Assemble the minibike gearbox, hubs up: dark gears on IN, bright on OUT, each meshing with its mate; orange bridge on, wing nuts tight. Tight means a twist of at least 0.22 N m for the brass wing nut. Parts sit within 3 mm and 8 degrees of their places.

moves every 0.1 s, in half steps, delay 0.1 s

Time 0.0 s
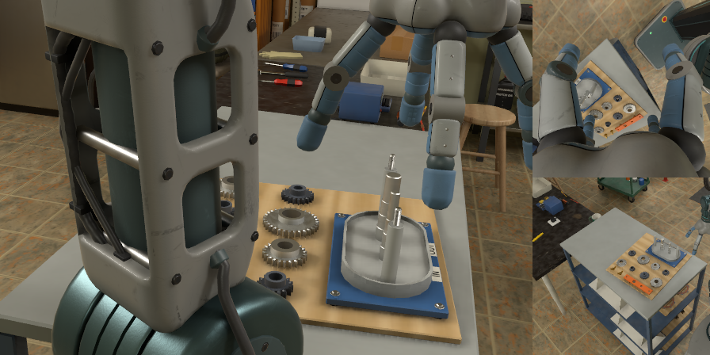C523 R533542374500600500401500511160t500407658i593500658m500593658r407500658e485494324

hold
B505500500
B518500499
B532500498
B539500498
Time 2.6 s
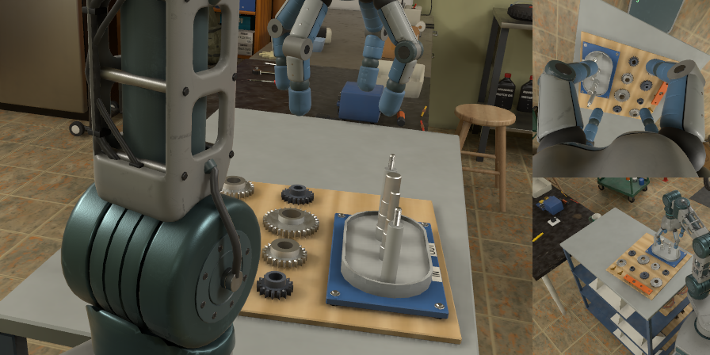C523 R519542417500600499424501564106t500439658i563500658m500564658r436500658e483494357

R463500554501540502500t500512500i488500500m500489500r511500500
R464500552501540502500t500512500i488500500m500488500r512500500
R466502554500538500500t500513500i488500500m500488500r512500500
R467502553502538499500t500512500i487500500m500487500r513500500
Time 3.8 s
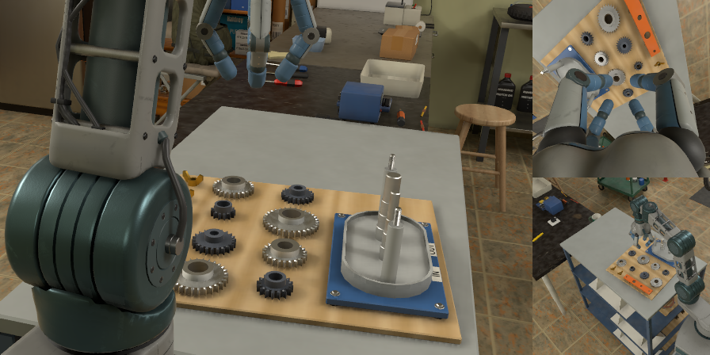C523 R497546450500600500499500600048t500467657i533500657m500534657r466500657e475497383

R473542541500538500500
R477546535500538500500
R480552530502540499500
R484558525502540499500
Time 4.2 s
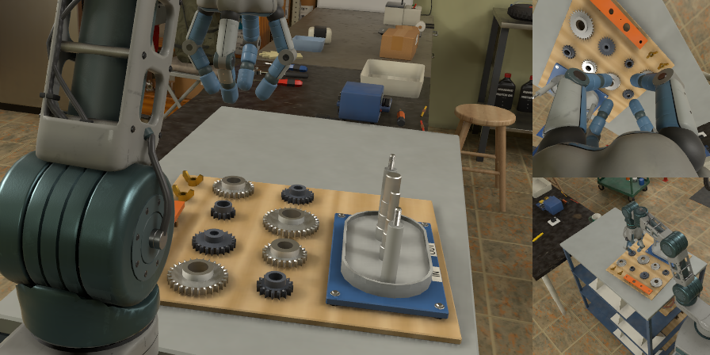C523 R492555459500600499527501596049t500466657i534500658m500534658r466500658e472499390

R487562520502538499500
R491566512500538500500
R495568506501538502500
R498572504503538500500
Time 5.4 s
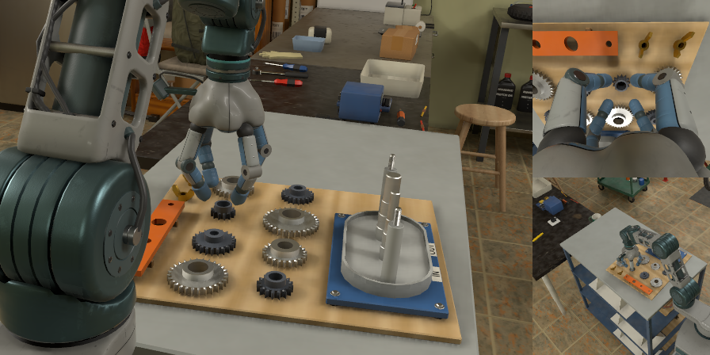C523 R489593464500600499581500559049t500466657i534500658m500534658r466500658e470503399

hold
hold
R497512500t500504501i494500500m500494500r506500500
R497526500
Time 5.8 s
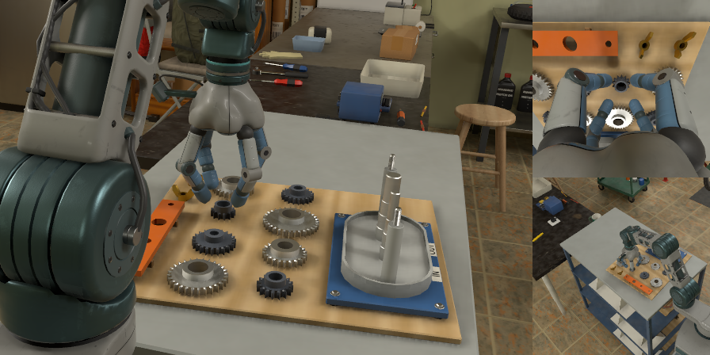C523 R489594464500600500581500559049t500466657i533500658m500534658r466500658e470503399

R498532501t500505500m500494500
R500528500t500506500i494500500m500494500r506500500
R500516500t500506500i494500500m500494500r506500500
R499506498t500505500i494500500m500494500r506500500
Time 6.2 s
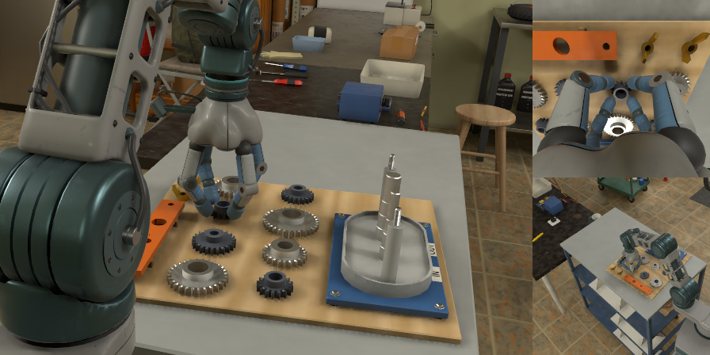C523 R488600464500600499581500559035t500473658i526500658m500527658r473500658e470505401

Rt500506500i494500500m500499500r501500500
Rt500506497i491500496m500490496r510500496
hold
hold
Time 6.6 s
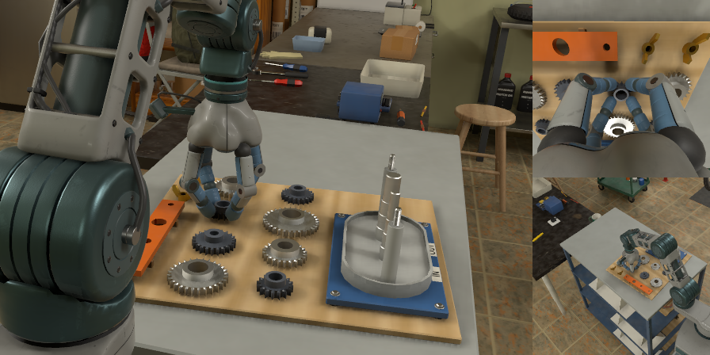C523 R488600464500600500581500559028t500477658i522500658m500525658r475500658e470505401

hold
Rt500503499i494500498
Rt500504499i493500497m500493497
Rt500505498i492500496m500492496r507500497
Rt500505498i491500496m500490496r509500497
Rt500506497i490500495m500489495r510500496
Ri489500495m500489495r511500495
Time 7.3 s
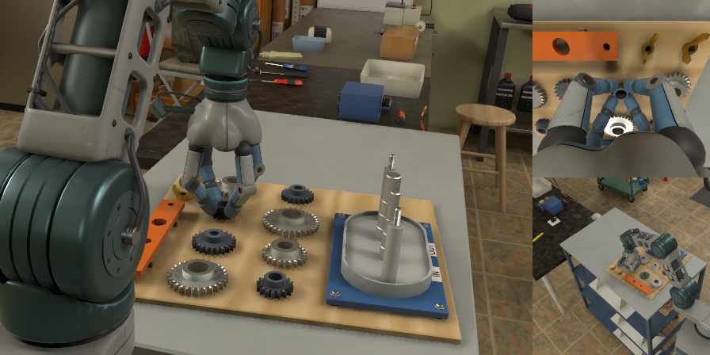C523 R488600464500600500580500559022t500480656i520500656m500521656r479500656e470505401

R500496500501500502500t500507497i488500494m500488494r511500495
R500482500t500508497i487500494m501486494
R503454498t500509496i486500493m501485493r512500495
R506426495i485500492m501484492r513500494
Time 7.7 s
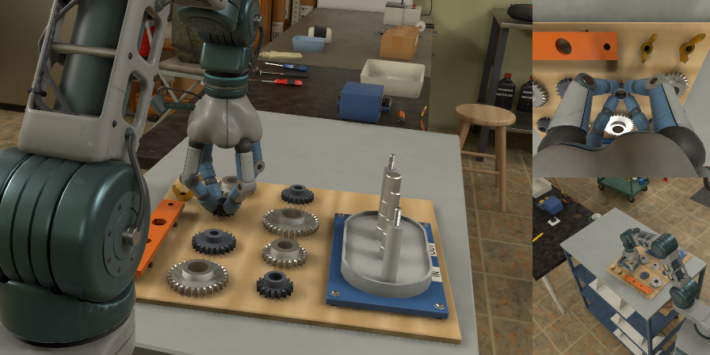C523 R488597464500600500580500559021t500480656i519500656m500520656r480500656e470504400

R514408489t500510495i484500492m501483492r515500493
R527402482t500511495i483500491m501483491r517500492
R544408472t500512494i482500490m501482490r518500491
R560420459i481499489m501481489r520499489
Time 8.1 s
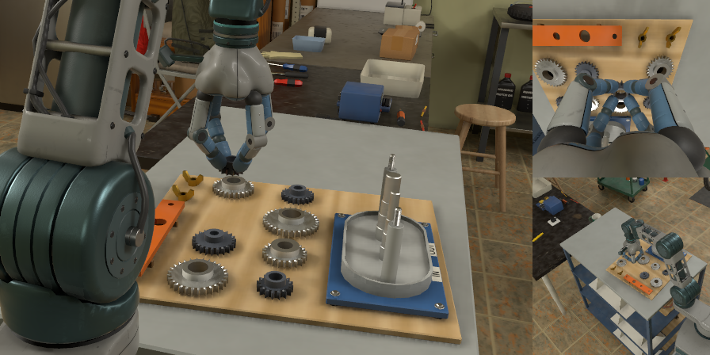C523 R492578461500600501580500559020t500480656i519500656m500520656r479500657e470501394

R574440451t500513494i480499489m501479489r521499489
R583458444t500514493i479499488m501479488r522499488
R588476440t500514492i478499487m501478487r523499487
R588490438t500515491i477499486m501477486r524499486
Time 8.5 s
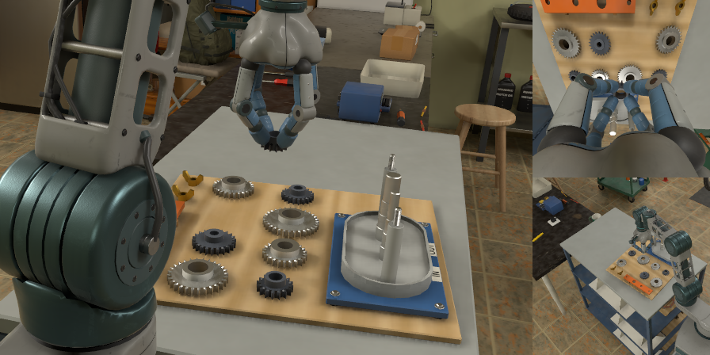C523 R508567450500600501580500559020t500481656i518500655m500519656r479500656e475498386

R589498439i476499486m501476486r525499486
R591500438t500516491i475499485m501474484r526499484
R591502438i475499484m501473484r527499484
R588502438t500517491i474499484m501472483r528499483
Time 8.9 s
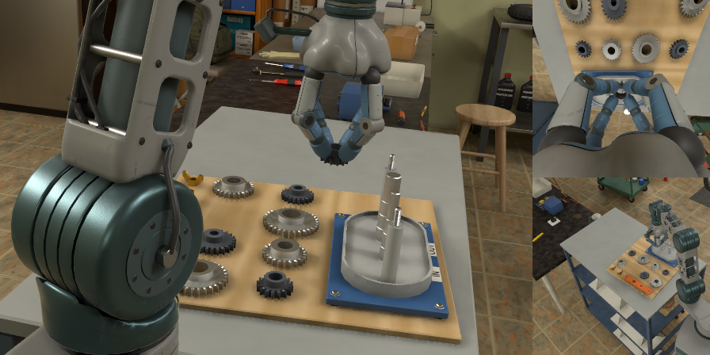C523 R527566437500600501580500559019t500481655i518500655m500519656r479500656e483497380

R577506446t500518490i473499483m501471482r529499482
R560512459i472499482m501470481r530499481
R535512476t500519489i471499481m501470480r531499480
R514508489t500520488i470499480m501469479r532499479
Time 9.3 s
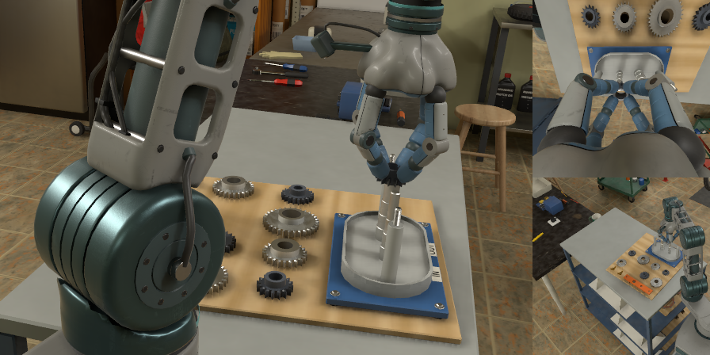C523 R541568427500600501580500559019t500481655i518500655m500519656r479500656e490497376

Ri469499479m501468478r533499478
Rt500521487i469499478m501467477r534499477
Rt500522487i468499477m501466476r535499476
R498500501i467499477m501465475r536499475
R500510503t500523486i466499476m501464474r537499474
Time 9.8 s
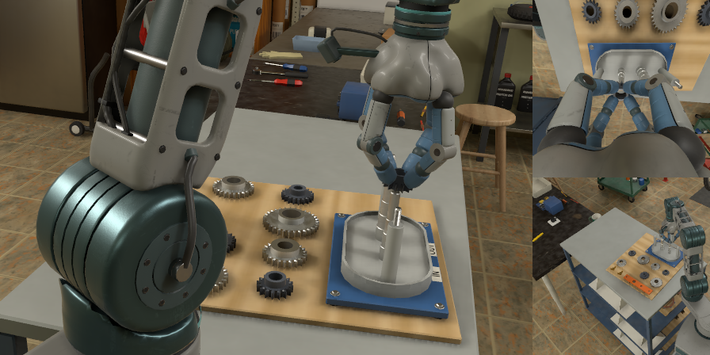C523 R542569426500600500581500559019t500481655i517500655m500519656r479500656e491497376

R500524503i466499475m501463473r537499473
R500536503i466499475m501463473r537499473
R498544501i466499475m501464473r537499473
R500556500i466499475m501464473r537499473
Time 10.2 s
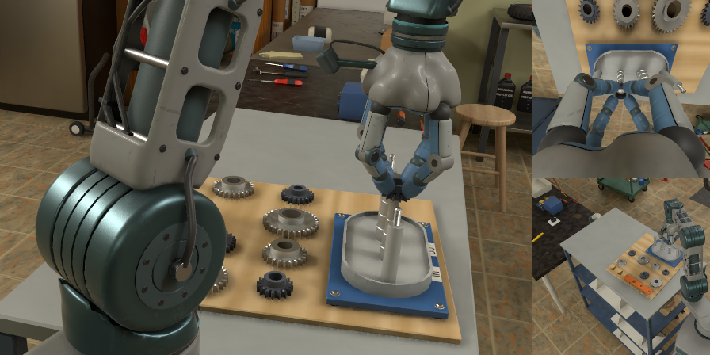C523 R542573427500600500580500559019t500481655i517500655m500519656r480500656e492498376

R500566500i466499475m501464473r537499473
R500568500i466499475m501464473r537499473
R500560500i466499476m501464474r537499474
R500546500i466499476m501464474r537499474
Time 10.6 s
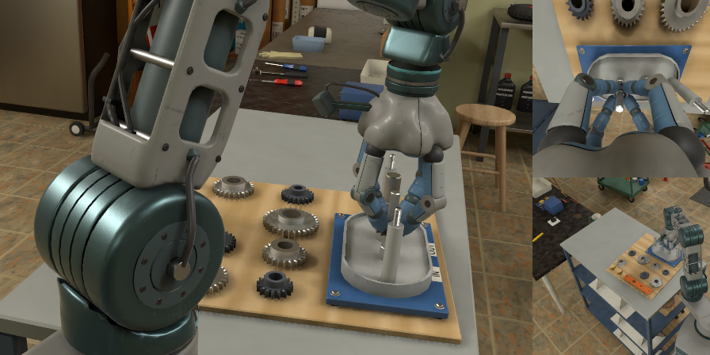C523 R542586427500600500581500559019t500481655i517500655m500519656r480500656e493499379

R500534500i466499476m501464474r537499474
R501520502i466499476m501464474r537499474
Ri466499476m501464474r537499474
Ri466499476m501464474r537499474
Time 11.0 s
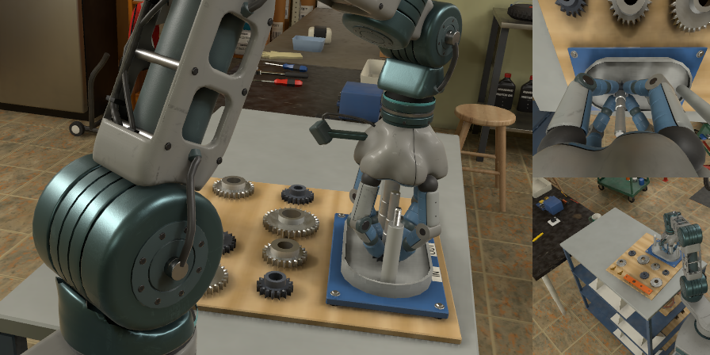C523 R542593427500600500581500559019t500481655i518500655m500519656r480500656e495500380

Ri466499476m501464474r537499474
Ri466499476m501464474r537499474
Rt500512494i481499490m501480489r520499489
R501502502t500499500i500500501m500499500r500500499
R501498502t500498500i502500500m500502500r498500500
R501492502t500496500i504500499m500504500r496500500
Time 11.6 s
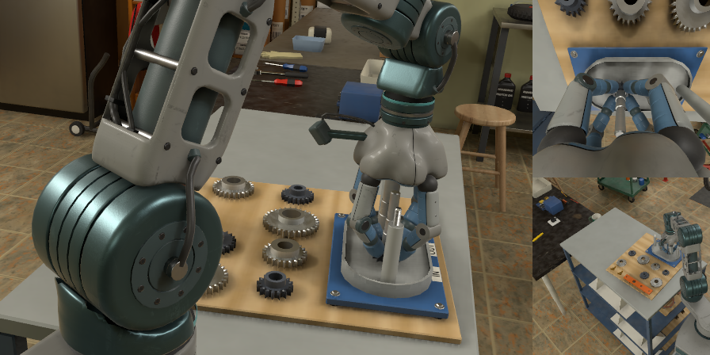C523 R542593427500600500580500559020t500480655i518500656m500520656r479500656e495500380

R500472500t500489501i512500500m500512500r489500501
R500448500t500473501i528500500m500526500r474500500
R498424501t500468502i533500502m500532501r469500501
R495406506t500477501
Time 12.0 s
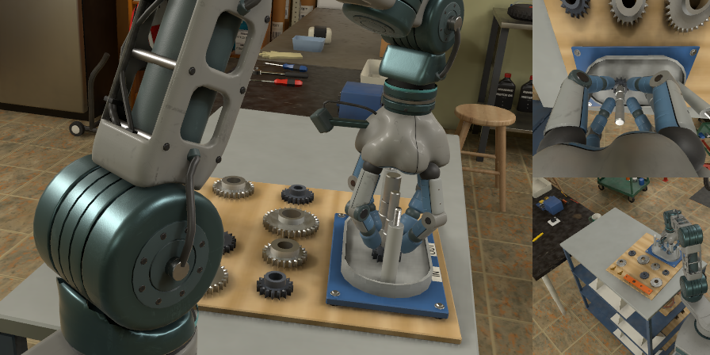C523 R542588427500600500580500559045t500467657i530500656m500531657r468500657e493499379

R479404521
R458420544t500497500i506500500m500506500
R440448566
R427478579
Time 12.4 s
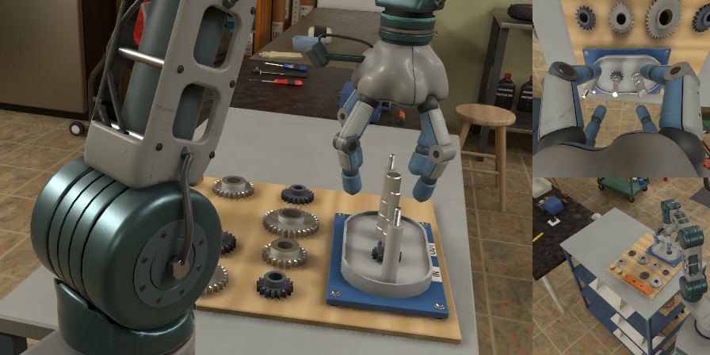C523 R538569431500600501581499559091t500445657i555500657m500555657r445500657e489498378

R424506581
R425526580
R436550571
R448572560
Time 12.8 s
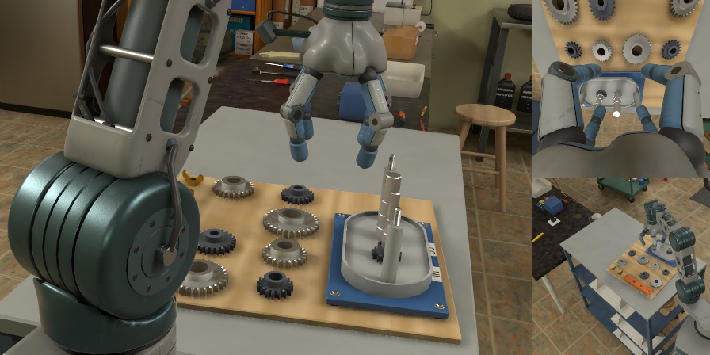C523 R523569448500600500581500559093t500444657i556500657m500556657r444500657e484500387

R462586542
R475590527
R489578511
R495552504
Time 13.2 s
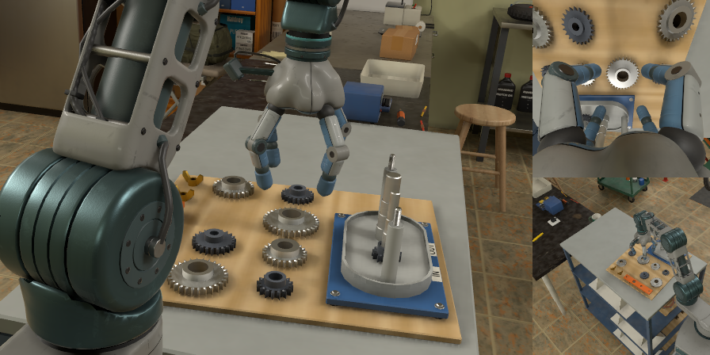C523 R514585458500600500581500559093t500444657i556500657m500556657r444500657e482504395

R500528500502500499500
R502512499
R502506499
hold
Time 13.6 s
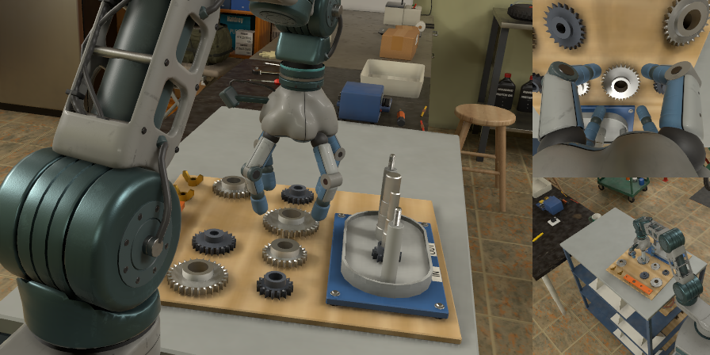C523 R513593458500600500580500559093t500444657i556500657m500556657r444500657e483505397

hold
R500500500
hold
R500502500t500505500i495500500m500495500r505500500
R500514500
R500526500t500505500i495500500m500495500r505500500
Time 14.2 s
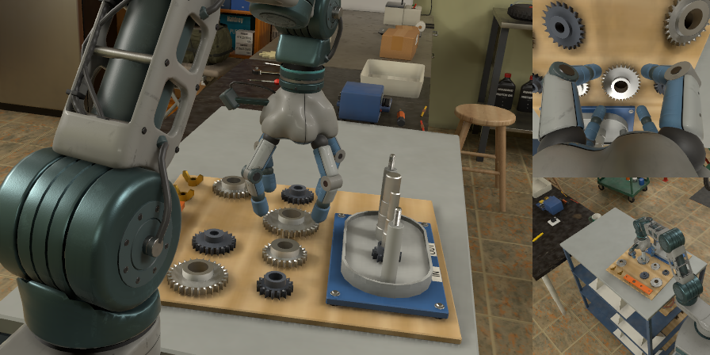C523 R514594458500600500580500559089t500446658i554500657m500554657r446500657e483505397

R500532500t500505500i495500500m500495500r505500500
R500528500t500505500i495500500m500495500r505500500
R500518497t500505500i495500500m500495500r505500500
Rt500505500i495500500m500495500r505500500
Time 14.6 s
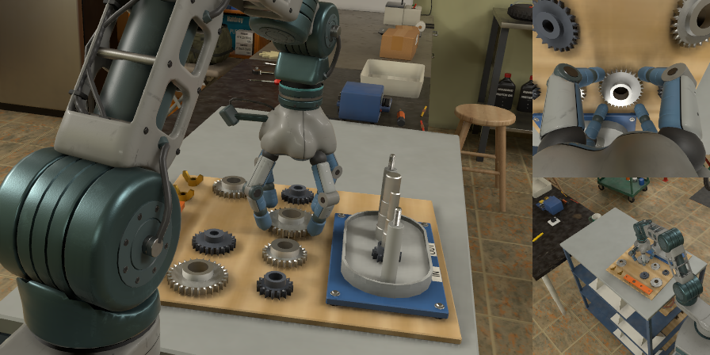C523 R514600458500600500580500559077t500452658i549500657m500548657r451500657e483506399

Rt500499500i500500501m500495500r501500500
Rt500505499i491500499m500491499r508500499
Ri491500498m500492498
R500502500t500506499
Ri493500498
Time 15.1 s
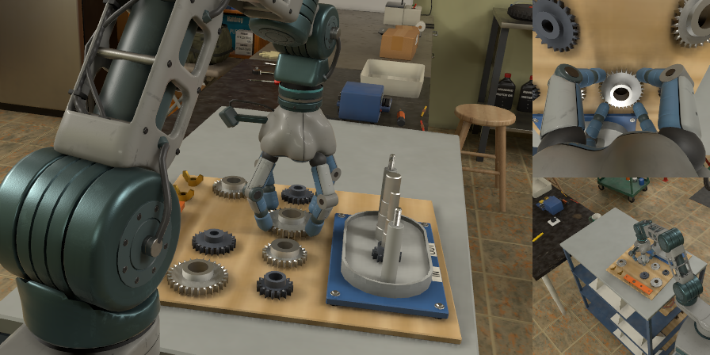C523 R513600458500600500580500559071t500454657i545500657m500545657r455500657e484506399

Rt500506499i493500499m500494499r507500498
Ri494500499m500494499r507500498
Rt500506499i493500499m500494499r508500498
Rt500506499i493500499m500493499r508500499
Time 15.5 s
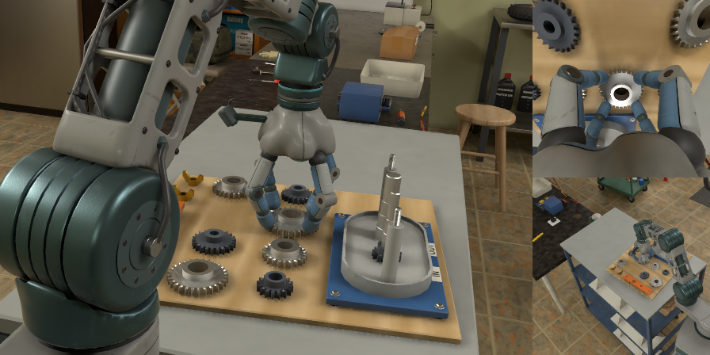C523 R513599458500600500580500559062t500459656i539500656m500540656r460500656e483506399

Ri492500498m500491498
Rt500505499i491500498m500490498r509500498
Ri490500498m500489498r511500498
Rt500506499i489500497m500488497r512500497
R503498500t500507498i487500496m500486496r513500496
R503480500t500508498i486500496m500485496r514500496
R504450499t500509497i485500495m500484495r516500495
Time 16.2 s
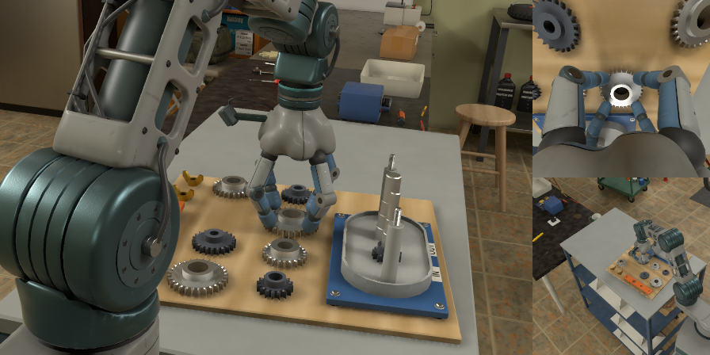C523 R513599458500600500580500559060t500461656i539500656m500540657r461500656e483506399

R506414495500498500500t500510497i484500495m500483494r517500495
R519394488i482500494m500481494r518500494
R535392480500498500500t500511497i481500494m500480493r519500494
R554404469500496500500t500512496i480500493m500479493r520500493
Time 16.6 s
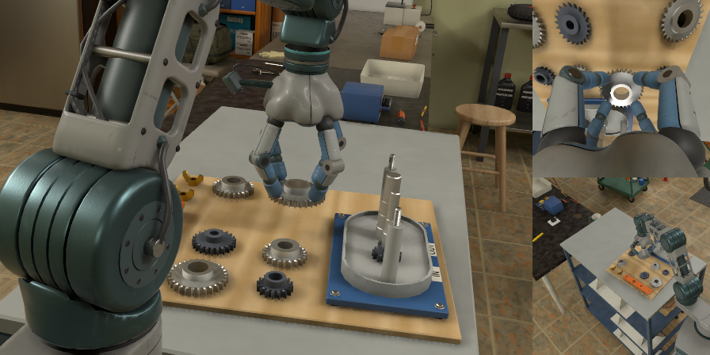C523 R515584457500600500580500560059t500461656i539500656m500539657r461500656e483503394

R571422458t500513496i479500493m500478492r522500492
R587444449500496500500t500514496i477500492m500477492r523500492
R596466444t500515495i476500491m500475491r524500491
R587488449i475500490m500474490r525500490
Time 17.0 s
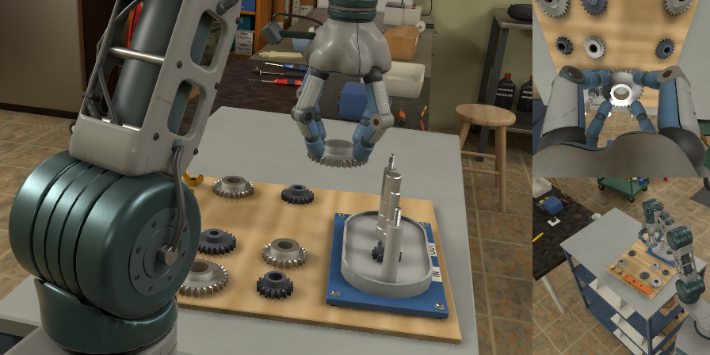C523 R529568449500600500578499562059t500461656i539500656m500539657r461500657e489502389

R565508460500498500500t500516494i474500490m500473489r526500490
R539514475t500517494i473500489m500472489r528500489
R517508489t500518493i472500488m500471488r529500488
Rt500519493i470500488m500470487r530500488
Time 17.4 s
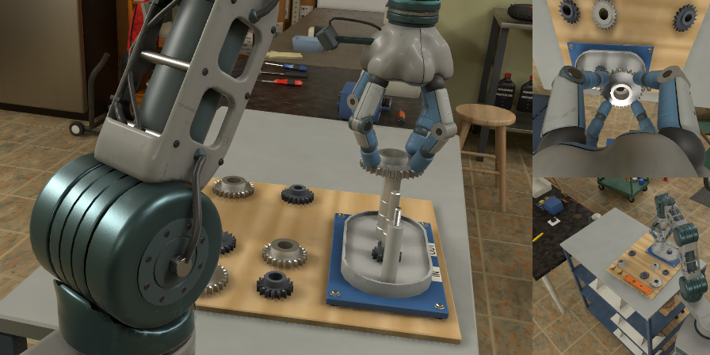C523 R544568440500600501577500563059t500461656i539500656m500539657r461500657e496502385

Ri469500487m500468486r531500487
Rt500520492i468500486m500467486r532500486
R497500500t500521492i467500485m500466485r533500485
R497508500t500522492i466500485m500465484r534500485
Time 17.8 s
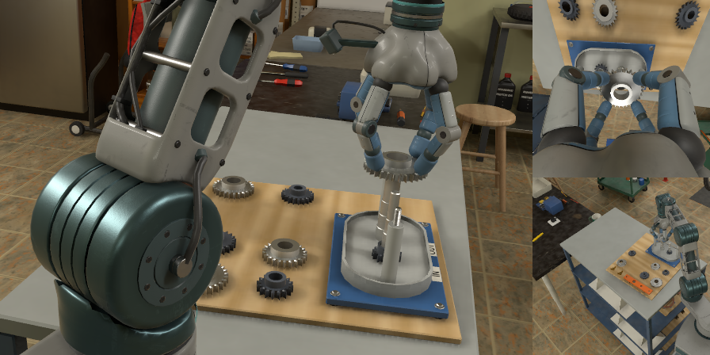C523 R544568440500600500578500563059t500461656i539500656m500539657r461500657e496502385

R500520500t500523491i465500484m500464483r535500484
R502530499i464500483m500463483r536500483
R500540500498498501500t500524490i463500482m500462481r537500482
R500550500t500525489i462500481m500461480r538500481
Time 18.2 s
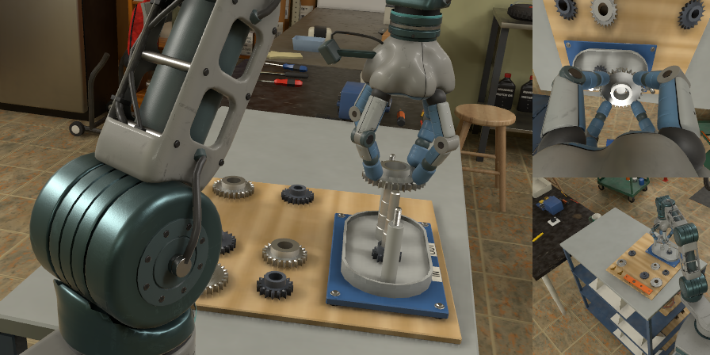C523 R544573440500600500578500563059t500461656i539500656m500539657r461500657e496503386

R500560500i461500481m500460480r539500480
R499558498t500526489i460500480m500459479r540500480
R497552500
R499540498
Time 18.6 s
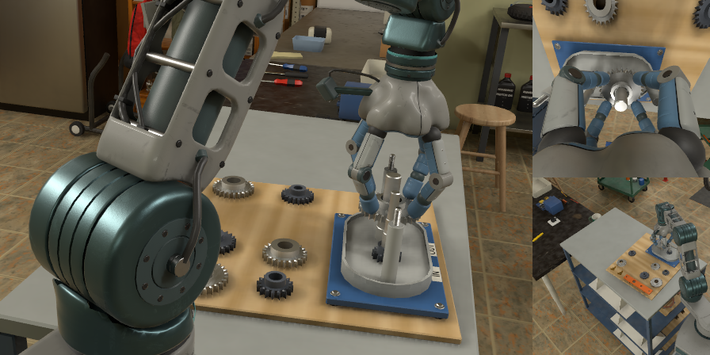C523 R544585440500600500577500564059t500461656i539500656m500539657r461500657e498504387

R500528500
R500514500
hold
hold
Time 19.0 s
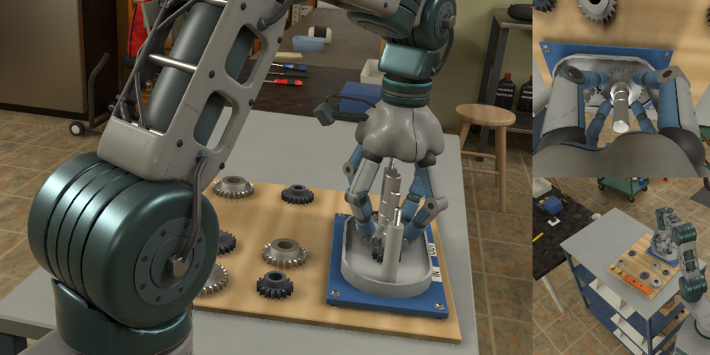C523 R544592440500600500577500564059t500461656i539500656m500539657r461500657e498505389

hold
R500506500
R500512500
R500510500
hold
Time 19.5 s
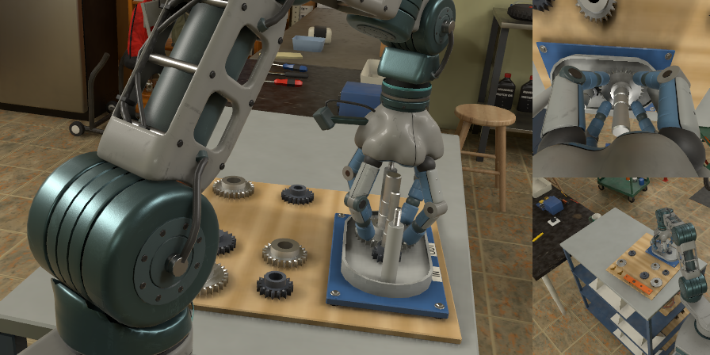C523 R544593440500600500577500564059t500461656i539500656m500539657r461500657e499505389

R500502500500500500500
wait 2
R500504500t500523491i463500483m500463482r537500483
R500502500t500512496i480500492m500479492r521500492
R500496500t500497501i500500499m500500499r500500499
R500484500t500492501i508500501m500507501r492500501
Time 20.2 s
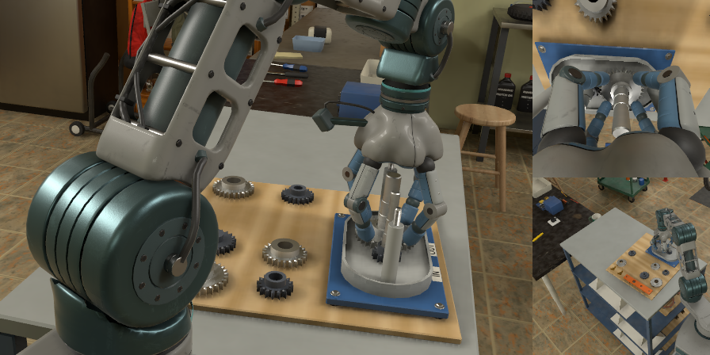C523 R544593440500600500577500564059t500461656i539500656m500539657r461500657e498505389

R500458500t500490501i509500501m500509501r491500501
R499434498t500493501
R494412495i503500501m500504501r497500501
R483400488500502500500t500501500m500501500
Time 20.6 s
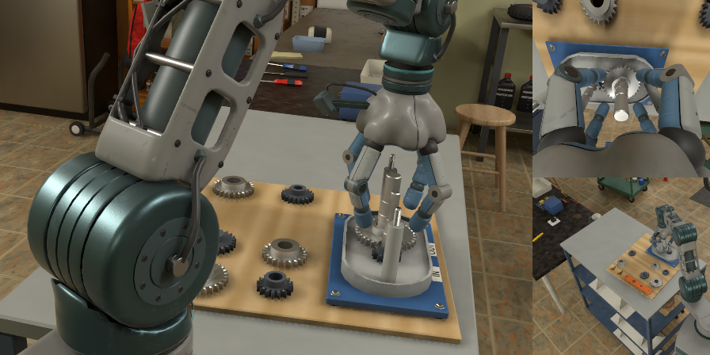C523 R544585440500600500577500564075t500453657i546500657m500546657r454500657e497504387

R458412472t500501500
R430436455498502501500m500499500
R413466443498504501500
R407492438
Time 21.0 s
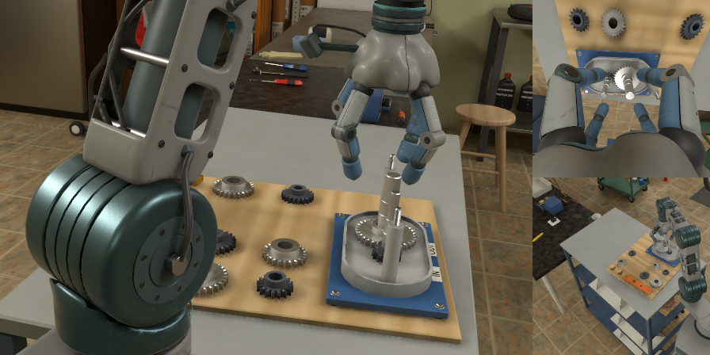C523 R536568435501600501578499563076t500453657i547500658m500547658r453500658e489498380

R406516436498502501500
R410536438498502501500
R421560447498502501500
R436578456498502501500
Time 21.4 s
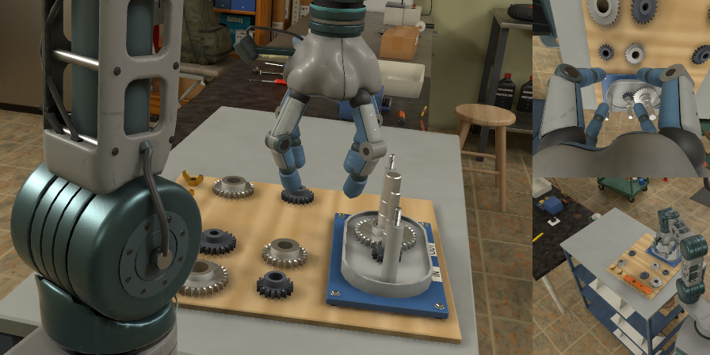C523 R517570422501600501579499561075t500453658i547500658m500547658r453500658e472494366

R455588471498504501500
R474588482
R488568491
R498542497
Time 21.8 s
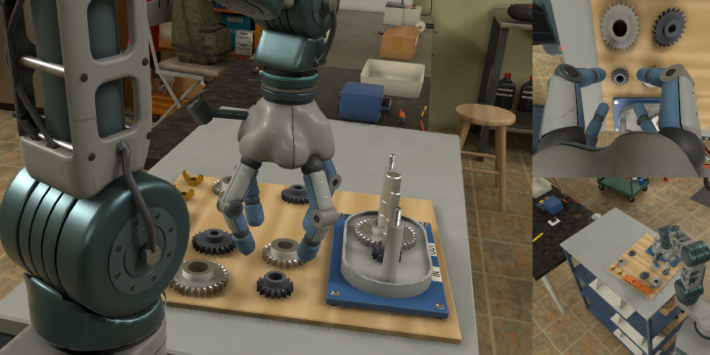C523 R507587415501600500580499560075t500453658i547500658m500547658r453500658e466494362

R499520498
R500508500
R500502500
hold
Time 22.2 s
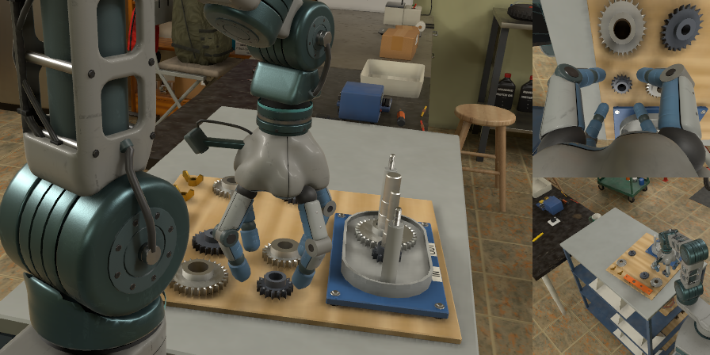C523 R507593415500600500580500560075t500453658i547500658m500547658r453500658e468494364

R500500500
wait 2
R501514502t500505500i495500500m500494500r506500500
R503526500
R503532500t500505500i495500500r506500500
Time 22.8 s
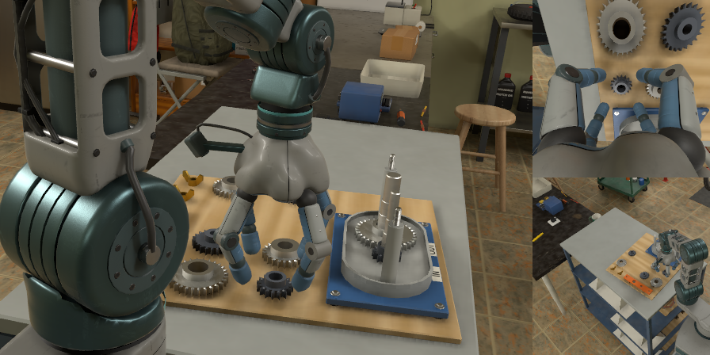C523 R507595415500600500580500560070t500455658i545500658m500544658r455500658e468494365

R502528499t500505500i494500500m500494500r506500500
R500516500500500500500t500505500i495500500m500494500r506500500
R500506500t500505500i495500500m500494500r506500500
Rt500505500i495500500m500494500r506500500
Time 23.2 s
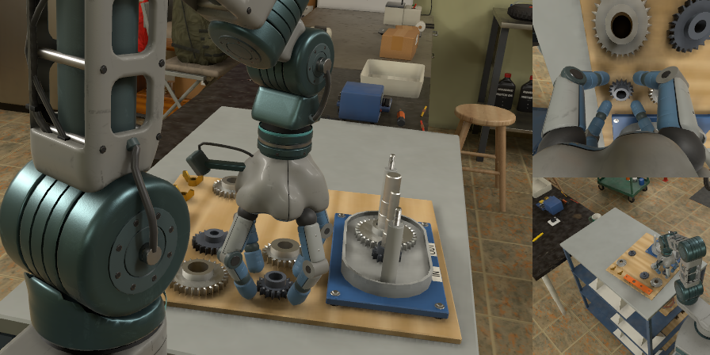C523 R507600415500600500580500560057t500462658i539500658m500537658r462500658e471494368

Rt500505500i495500500m500494500r506500500
Rt500505500i495500500m500494500r506500500
Rt500505500i495500500m500494500r506500500
Rt500505500i495500500m500494500r506500500
